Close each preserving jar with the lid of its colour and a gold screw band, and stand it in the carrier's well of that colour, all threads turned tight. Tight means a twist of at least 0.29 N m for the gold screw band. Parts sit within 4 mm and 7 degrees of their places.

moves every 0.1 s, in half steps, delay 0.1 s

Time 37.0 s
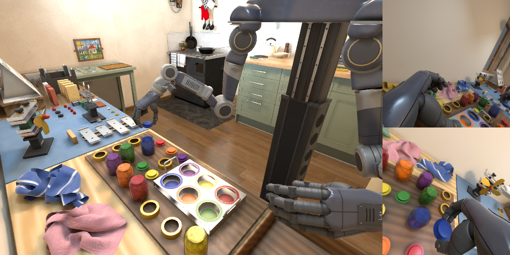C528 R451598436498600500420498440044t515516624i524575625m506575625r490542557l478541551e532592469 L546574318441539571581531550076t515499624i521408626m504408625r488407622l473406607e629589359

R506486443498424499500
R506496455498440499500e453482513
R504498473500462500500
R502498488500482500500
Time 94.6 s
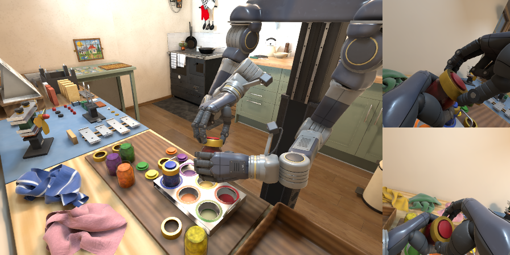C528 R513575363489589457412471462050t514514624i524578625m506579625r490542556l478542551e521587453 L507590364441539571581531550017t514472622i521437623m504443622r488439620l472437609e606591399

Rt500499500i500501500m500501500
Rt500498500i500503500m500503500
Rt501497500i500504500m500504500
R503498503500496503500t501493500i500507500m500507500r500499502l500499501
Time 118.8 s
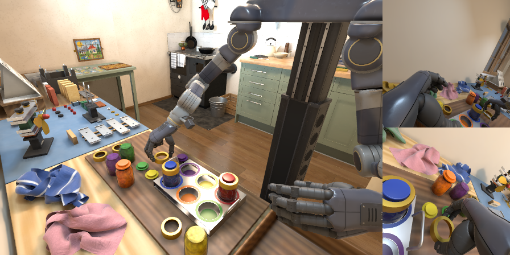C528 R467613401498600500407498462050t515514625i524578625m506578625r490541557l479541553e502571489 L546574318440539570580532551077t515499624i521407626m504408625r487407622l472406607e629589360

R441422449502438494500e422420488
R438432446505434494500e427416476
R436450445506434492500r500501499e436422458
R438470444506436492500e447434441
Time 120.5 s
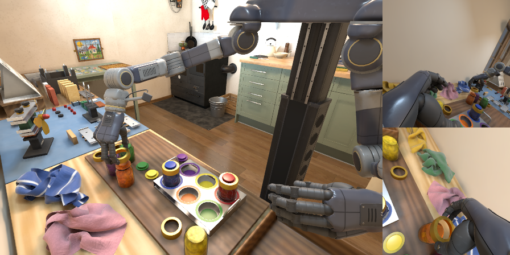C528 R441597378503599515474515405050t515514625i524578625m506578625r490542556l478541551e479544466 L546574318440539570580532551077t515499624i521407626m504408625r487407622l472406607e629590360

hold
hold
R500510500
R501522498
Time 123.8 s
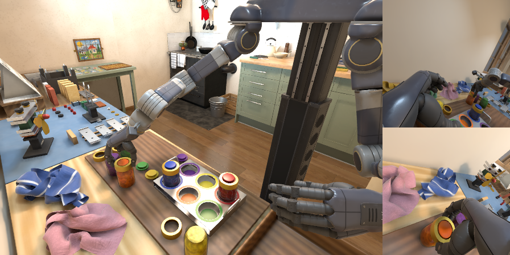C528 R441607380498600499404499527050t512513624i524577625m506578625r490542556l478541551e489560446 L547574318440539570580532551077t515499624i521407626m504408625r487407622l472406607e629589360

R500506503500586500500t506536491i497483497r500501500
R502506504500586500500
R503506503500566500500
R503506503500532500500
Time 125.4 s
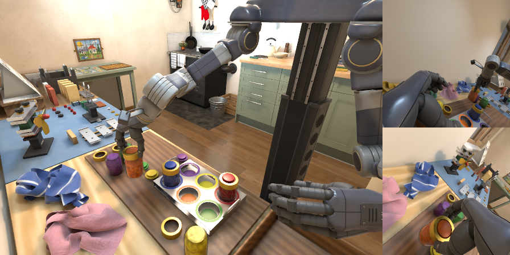C528 R456589374498600501406498534050t517514625i524579626m506578625r490543556l478541551e488556443 L547574318440539570580532551077t515499624i521407626m504408625r487407622l472406607e629589360

R570434475498414499500e482488537
R569438476498414499500e483484533
R570446477500414500500t500535491e487488531
R571462476500414500500e492494529
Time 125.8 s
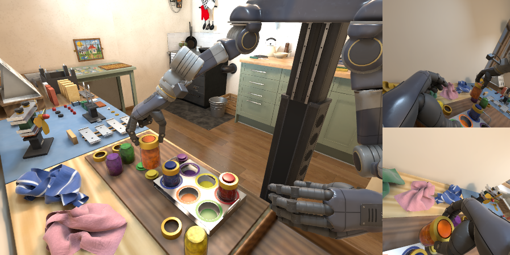C528 R472576369498600500405498469050t517514624i524579626m506578625r490543556l478541551e484553451 L546574318440539570580532551077t515499624i521407626m504408625r487407622l472406607e629589360

R570476475498414499500e493498528
R569488476498414499500e497502526
R567494478497414500500e499506523
R571496480494414501500e502508520
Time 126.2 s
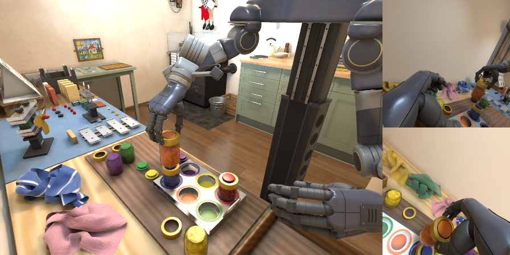C528 R487572363498600499445498417050t514514624i524578626m506578625r490543556l478541551e483553456 L546574318440539570580532551077t515499624i521407626m504408625r487407622l472406607e629589360

R572498484492414501500e503510515
R571496486488414505500e504510511
R570498487486414507500e505510504
R562498494485416509500e506508499
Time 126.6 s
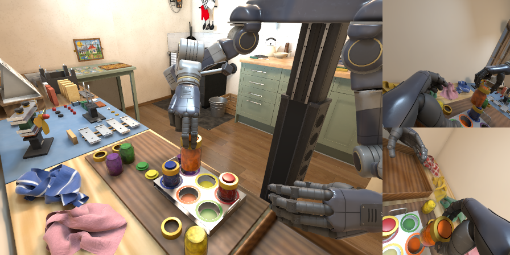C528 R502572359498600491508491401050t514514624i524578626m506578625r490543556l478541551e484555458 L546574318440539570580532551077t515499624i521407626m504408625r487407622l472406607e629590360

R551500501484416513500e505508497
R535500508483414517500e502502494
R520502514484414520500e499496489 L499500504
R507502516484416523500e497492482 L493502512
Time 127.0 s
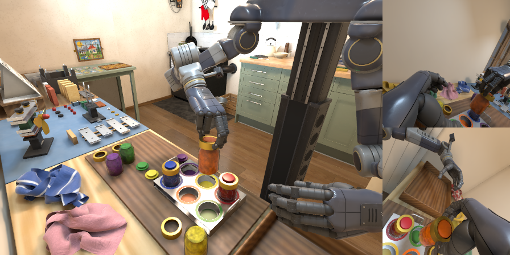C528 R512572359496597478568486428050t514514624i524578625m506578625r490543556l478541551e485555457 L546574318440539570580532551077t515499624i521407626m504408625r487407622l472406607e629589360

R503502518487418525500e493484474 L483506524
R503502518487418528500e490474468 L467512543
R504502517489418532500e489466463 L452518562
R503502515492420535500e491460457 L441520576
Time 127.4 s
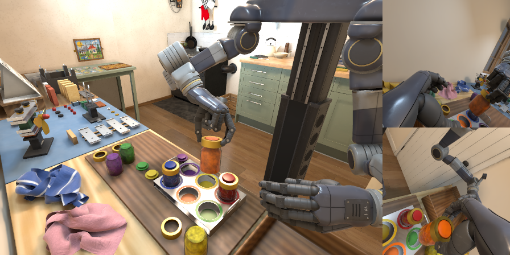C528 R513573362495594466597496475050t514514624i524578625m506578625r490543556l478541551e483552453 L542576323440539570580532551077t515499624i521407626m504408625r487407622l472406607e627591364

R503502513495420535500e492456452 L436522582
R502500510499422536500e495450447 L434524583500502500500
R502498504501422537500e500448443 L433526582
R502498501504422537500 L434526580
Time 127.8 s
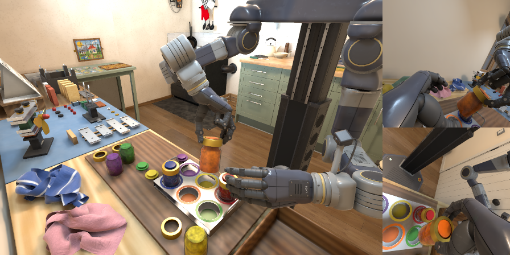C528 R513574364493591459587525542050t514514624i524578625m506578625r490543556l478541551e482540439 L526582342441538571581531550077t515499624i521407626m504408625r487407622l472406607e613594384

R503498503506424536500e503430448 L437524580498500499500t500493500i500503500m500504500r500503500l500504501
R503498503506430533500e501414457 L442522577t500486500i500511500m500512500r500511500l500511502e469490560
R502496501504438529500e505424465 L449520569t500486500i500511500m500512500e478490546
R502496501504456521500 L462514549t500487500i500511500m500512500r500511500l500513500e488492527
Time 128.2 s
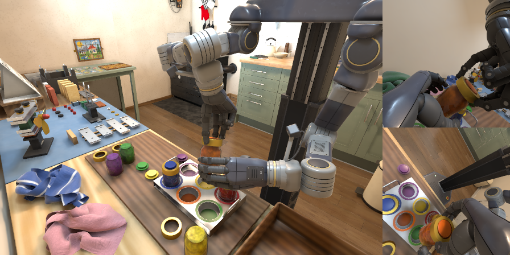C528 R513574364493591459543540581050t514514624i524578625m506578625r490543556l478541551e483524430 L512588359441539571581531550061t515491624i521414626m504415625r487414622l473414609e606591398

R503496503503474513500e507468485 L477508531t500489500i500511500m500512500r500512500l500511500e495494512
R502498501502488507500 L491504514t500491500i500512500m500512500r500512500l500511500e497498503
R502498501500496503500 Lt500491500i500513500m500512500r500513500l500512500e500500497
Lt500492500i499500500m500510500r500512499l500510500
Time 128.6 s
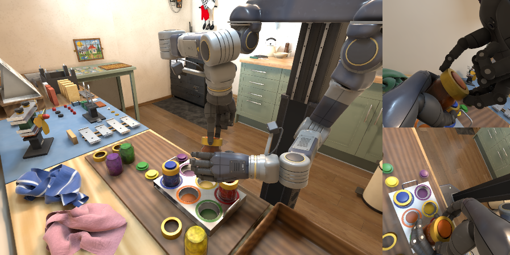C528 R513574364492591460524541588050t514514624i524578625m506578625r490543556l478541551e484520428 L507590364441539571581531550037t515479624i521426626m504428625r487426622l472426609e605591400

Lt500504500i500496500m500505500r500506500l500505500
Lt500497500i500506499m500500499r500505500l500503500
Lt501484496i500517497m500502499
Lt503471491i499522495m500505498l500501500
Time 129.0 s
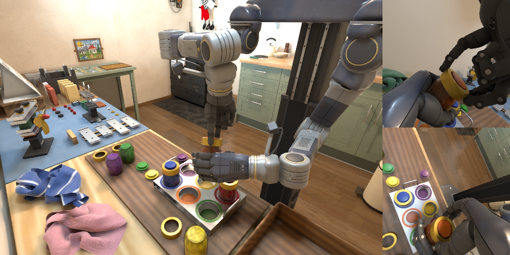C528 R513574364492591460524541588050t514514624i524578625m506578625r490543556l478541551e484520428 L507590364441539571581531550031t515478624i521427626m504437625r487436622l472435609e605591400

Lt502477493i499512497m500504499r501504498
Lt502477493m500503499r501505498l501501500
Lt502476492i500511497m500502499r501506498
Lt503473490i500513496m500503498r500504499
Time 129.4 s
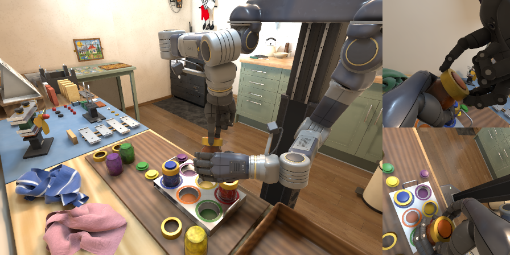C528 R513574364492591459524541588050t513514624i524578625m506578625r490543556l478541551e484520428 L507590364441539571581531550019t515472623i521436624m504441623r488439621l472436609e606591400

Rt505535491m500481494 Lm500502499
Lt502474491
Li499510498
R500498503498504499500 L503498503499502502500
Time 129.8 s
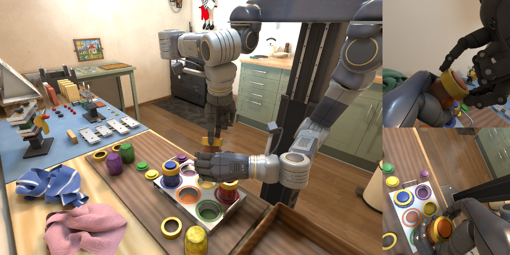C528 R513574364492591459524541588050t514514624i524578625m506578625r490543556l478541551e484520428 L507590364441539571581531550016t516472622i521438623m504443622r488440621l472436609e605591400

R500498503498520490500
R502498501495540481500
R500498503493562471500e483528540
R500498503492578465500
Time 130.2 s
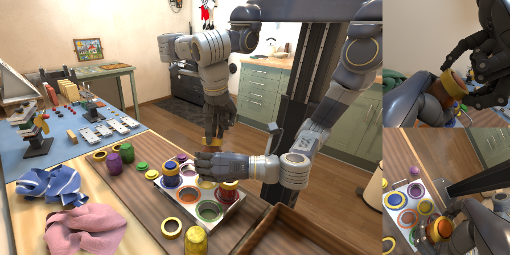C528 R513574364493591459553539576050t514514624i524578625m506578625r490543556l478541551e481524433 L507590364442539572581531549017t515472622i521437623m504443622r488440621l472436609e606591399

R500498503492584462500
R500498503490584461500e484552573
R502498501489584460500
R502498501490584458500e497558583
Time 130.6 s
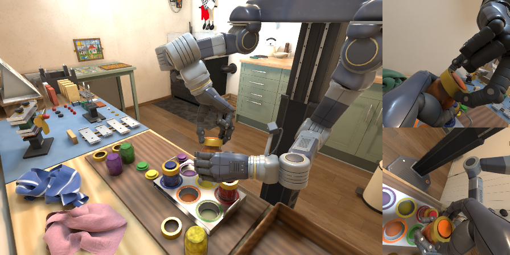C528 R513574364493590457595519525050t514514624i524578625m506578625r490543556l478541551e478536448 L507590365442539572581531549017t515472622i521437623m504443622r488440621l472436610e606591399

R500498503492586460500 L503498500500498500500
R499498502492586460500
R502498501490584461500e521556582
R502498501490584461500
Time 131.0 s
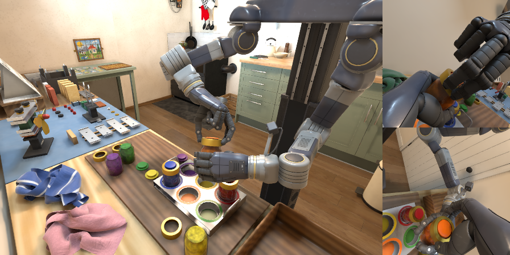C528 R513574364493590457595492469050t515514624i524578625m506578625r490543556l478541551e480546462 L507590365442539571581531549017t515472622i521437623m504443622r488440621l472436610e606591399

R502498501492586460500e530546574
R502500501492586460500
R502500501492582462500
R504498501491578464500e563582521 Lr500504499l500501499
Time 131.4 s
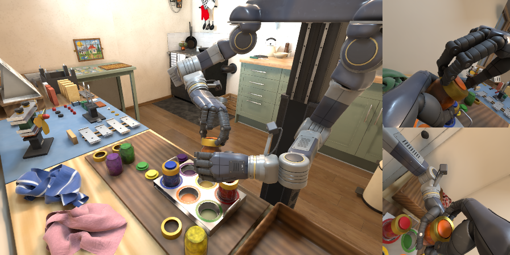C528 R513575364492590456552466422050t515514624i524578625m506578625r490543556l478541551e486556477 L507590365442539571581531549017t515472622i521437623m504443622r488440621l472436610e606591400

R504498501491578464500
R503496500492578462500
R503496500492582462500
R503498500493584461500
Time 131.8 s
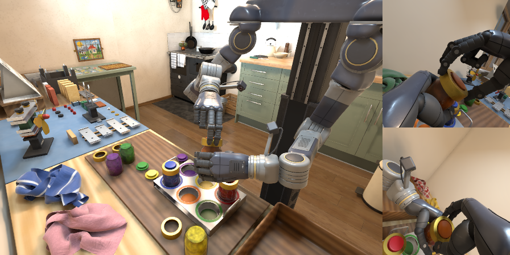C528 R513574364492589455489454412050t515514624i524578625m506578625r490543556l478541551e504577478 L507590365442539571581531549017t515472622i521437623m504443622r487440621l472437609e606591400

R502498501493584461500
R503500503493584461500e537518427
R503498503492576465500
R502498501493562474500
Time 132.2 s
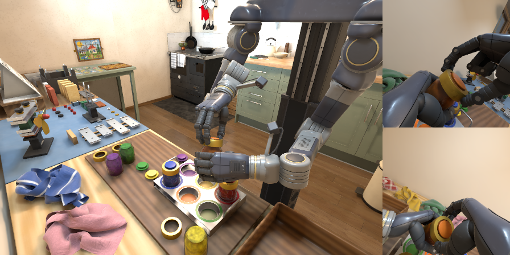C528 R513575364491589456423465446050t515514624i524578625m506578625r490543556l478541551e522589459 L507590364442539571581531549017t515472622i521437623m504443622r487440621l472437609e606591400

R502496501496538483500
hold
R503496503500504500500
hold
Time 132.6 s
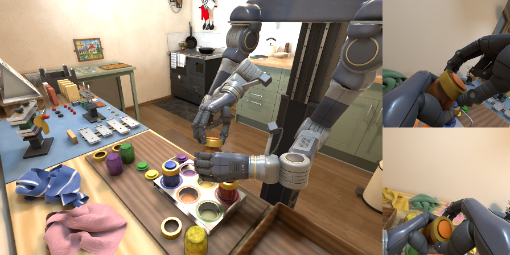C528 R513575364490589456412471461050t515514624i524578625m506578625r490543556l478541551e521587453 L507590364442539571581531549017t515472622i521437623m504443622r487440621l472437609e606591400

hold
R502498501500500500500t502532493i497483497m500484495
R500500500501502498500t501515498i498492499m500492498
Rt500499500i500501500m500501500
Rt500499500i500502500m500502500
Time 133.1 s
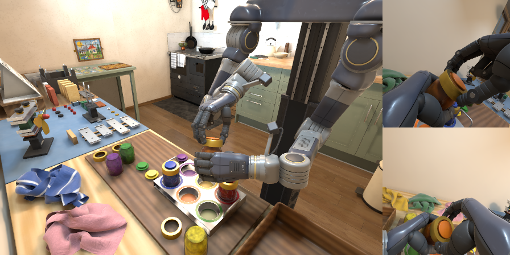C528 R513575363490590457412472462051t514513625i524578625m506578625r490543556l478541551e520587452 L507590364442539571581531549017t515472622i521437623m504443622r487440621l472437609e606591400

Rt501498500i500503500m500503500 Lt504475492i500510498r501505498
R503498503502498501500t501497500i500504500m500504500
R503498503501486506500t501492499i500508500m500508500r500499502l500499502
R502498501503472513500t500494500i500506500m500506500r500500504l501498505e503506534 Lr500503499
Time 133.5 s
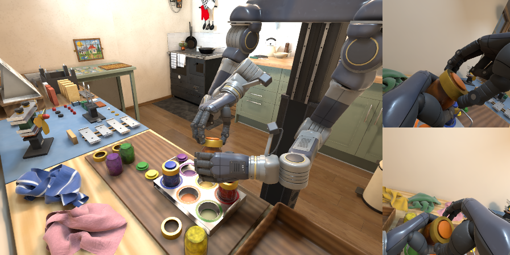C528 R513575363490590457413471460058t515509625i524582626m506582625r490543556l478541551e521587454 L507590364442539571581531550017t515472622i521436624m504443622r488441620l472437609e606591400

R502500501505450522500t500498500i500503500r500499505l500499504
R502500501507430532500r500499503l500499503e511510571
R502498501507418539500t500502500r500497504l500500502e486494574
R503498500507412542500r500498504
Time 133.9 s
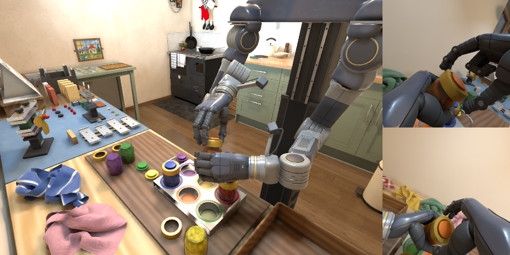C528 R513575363491590457445460427067t515505624i524587626m506587625r490542561l478540555e521588467 L507590364441539571581531550017t515472622i522436624m504443622r487440620l472437609e606591400

R502500501507414539500t500501500l501500502e401438564 L502498501
R502500501506416536500r500500502
R502500501508418538500r500500502l500500502
R502500501508420538500l500500502e395386512
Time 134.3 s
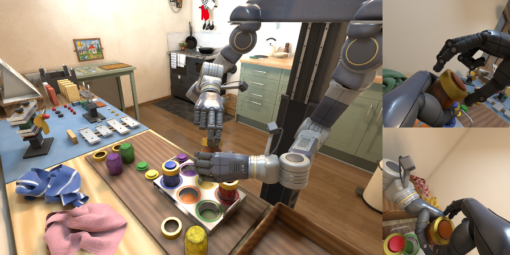C528 R513575363492590456505457410066t515506624i524587626m506587625r490540565l479539557e503576477 L507590364441539571581531550017t515472622i522436624m504443622r487440620l472437609e606591400

R502498501506420536500
R503498500508418538500
R504496498508414540500
R505496497507408542500
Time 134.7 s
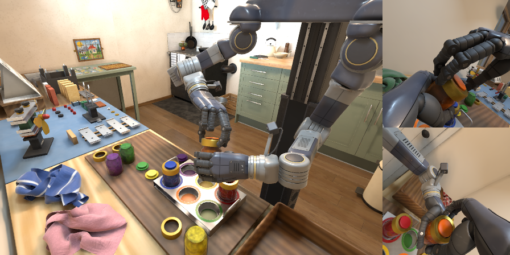C528 R513575364492590457566473430066t515506624i524587626m506587625r490540566l479539559e485554475 L507590365441539571581531550017t515472622i522436624m504443622r487440620l472437609e606591400

R506496499509404543500
R506496499509404543500
R506498499509404543500e489434403
R504500501509404546500
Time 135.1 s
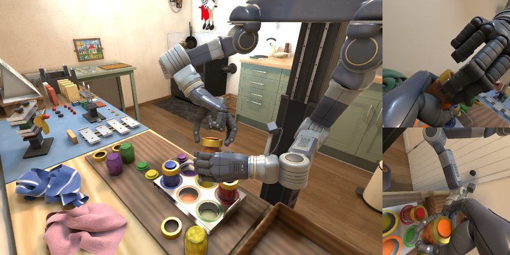C528 R513575363494590457600507501066t515506624i524587626m506587625r490540566l479539559e478539452 L507590364441539571581531550017t515472622i522436624m504443622r487440620l472437609e606590400

R503498503509406546500
R503498503509412543500e515442419
R502500501508420538500t500502500i500498500m500498500
R502500501506442528500t500505500i499498500r500501499 Lt503475492i499510498l501501500
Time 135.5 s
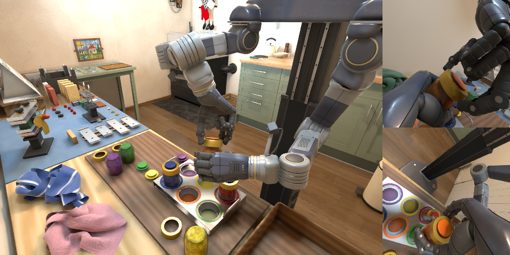C528 R514575363493591459568535564066t515506624i524587626m506587625r490540566l479539559e481526434 L507590364441539571581531550017t515472622i522436624m504443622r487440620l472437609e606591400

R502500501503464518500t500502500e509476476
R500498503502482510500
hold
Rr500500501
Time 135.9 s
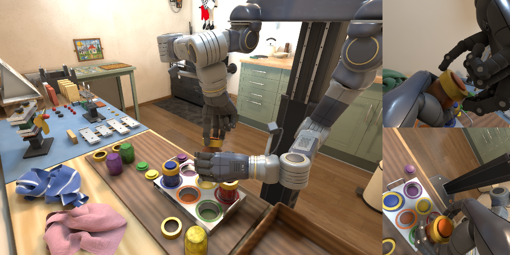C528 R514575363492591459546539580061t515509624i523585626m506585625r490541565l479539559e482523431 L507590364441539571581531550017t515472622i521436624m504443622r487440620l472437609e606590400

hold
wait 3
R504498501
hold
hold
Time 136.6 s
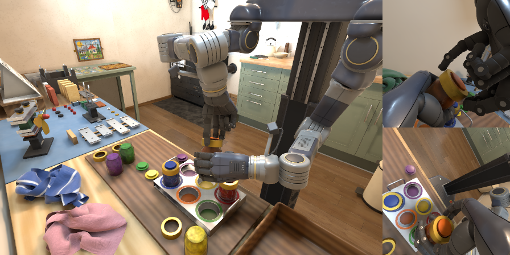C528 R514575363492591459546539579062t515509624i523585626m506585625r490541566l479539559e482523431 L507590364441539571581531550017t515472622i521436624m504443622r487440620l472437609e606590400

hold
R500500503t500501500
R497500503t500507500i500497500m500496500r500500499l500500499
Rt500503500m500497500r500499500l500499500
Rt500510500i500489500m500489500
Rt500499500i501488500m500488500
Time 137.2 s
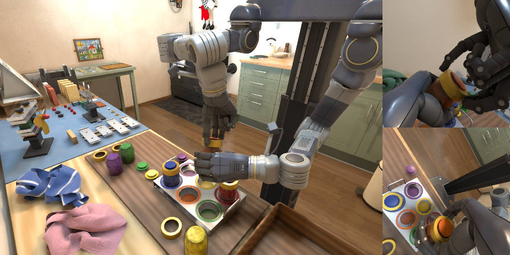C528 R513575363492591459546539579056t515512624i523583626m506583625r490540566l478539559e482523431 L507590364441539571581531549017t515472622i521436624m504443622r487440620l472437609e606590400

Rt500502500i500499500m500497500
R502498501t501517498i499496499m500496498r500501498l501501499
Rt502532494i499492498m500491497r500500497l501501497
Rt503537491i499485497m500485495
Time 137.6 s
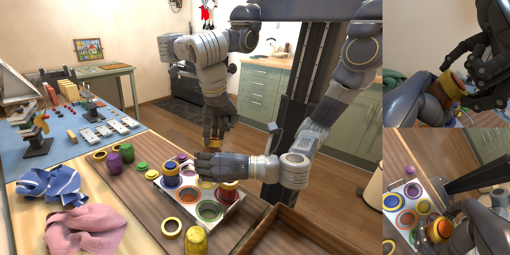C528 R513575363492591459546539579052t515513625i523580626m506580626r490540565l479539559e482523431 L507590364442539571581531549017t515472622i521436624m504443622r487440620l472437609e606590400

R502498501498504499500t503534491i499484497r500500497
R503498503498520490500t503535491i498481497m499481495r500500497l500500498
R503498503495540481500l500500498
R502500501493564471500r500500497l500501498e484534549
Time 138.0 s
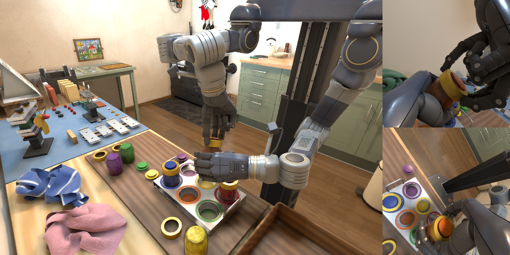C528 R513575363492591459557538573050t515515624i524580625m506580625r490540562l479540556e481526434 L507590364442539571581531549017t515472622i521436624m504443622r487440620l472437609e606590400

R502500501492580462500t503536490m500482495r500500497l501501498
R500498503490586458500 Lt503476493r500502500l501502499
R500498503489588457500r500501497l500501498e493560587
R502498501490590458500
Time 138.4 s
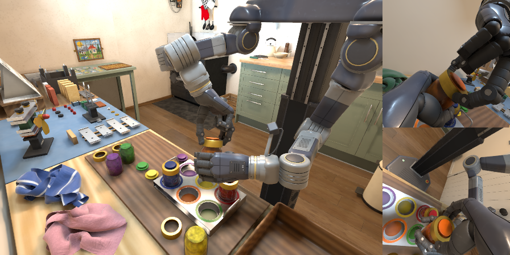C528 R513575363493590458595518523050t515515625i524580625m506580625r491540559l479541553e478538451 L507590364442539571581531549018t515472622i521436624m504443622r487440621l472438608e606591400

R502498501491590457500e510560589 Lr501504499
R502500501490588458500r499501499l500501498
R500500500492588460500
R500500500492586460500e529546572
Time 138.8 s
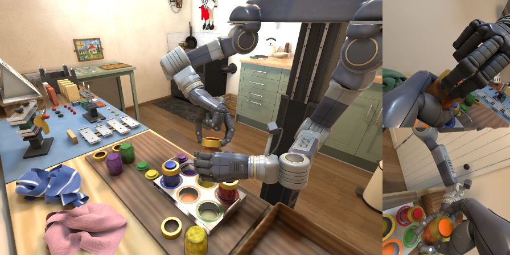C528 R513575363493590457589486457050t515515625i524580625m506580625r490541557l478542551e482551470 L507590365442539571581531549018t515472622i521436624m504443622r488440621l472439608e606591399

R500500500492582462500r500502499
R502500501492580462500
R503500500492578462500e559578523
R504498498492578462500
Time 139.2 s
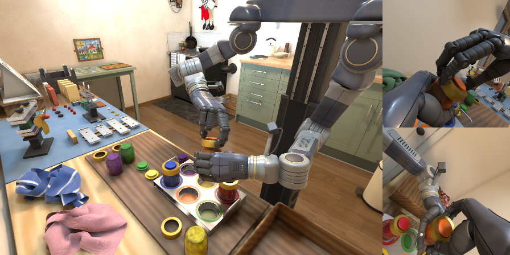C528 R513575363492589456540462417050t515515625i524580625m506580625r490543556l478542550e492563480 L507590365442539572581531549018t515472622i521436624m504443622r488440621l472439608e606591399

R501498498492580462500
R500498500492582462500
R500498500493586461500
R500500500495584462500
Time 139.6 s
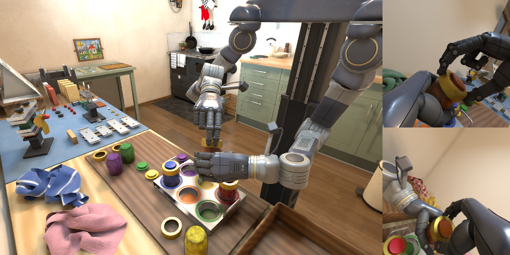C528 R513575363492589455474455415050t515514625i524579625m506579625r490543556l478542550e517586472 L507590364442539571581531549018t515472622i521436624m504443622r488440621l472439608e606591399

R499500502494572469500
R499500502495560475500e505502447
R499500502496556476500t505536490i498483497
R499498502496546479500
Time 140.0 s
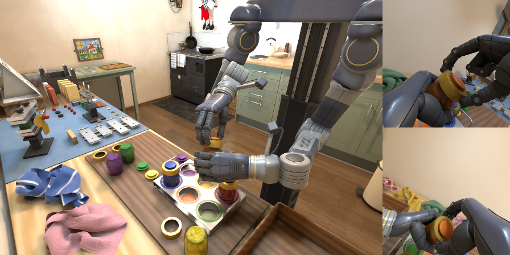C528 R513575363491589456426464443050t511514624i524578625m507579625r490543556l478542550e522589459 L507590365442539572582531549018t515472622i521436624m504443622r488440621l472439608e606591399

R499498502499526489500t512537490i497485497
hold
Rt517537490
hold
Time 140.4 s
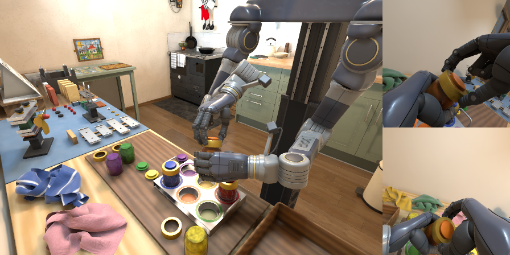C528 R513575363490589456416469455049t507514624i525577625m508580625r490543556l478542550e521588455 L507590365443540572582530548018t515472622i521436624m504443622r488440621l472439608e606591398

R497500503502500501500t518537490m498481494 Lt502485496i500506499r500502499l501500500
R497500503502496504500 Lt500497500i500501500r500501500l501500500
R499498502501492506500 L504496495t500501500i500499500m500499500r500499500l500499500
R499498502502490507500 Lt500502500i500498500m500497500r500497500l500497500
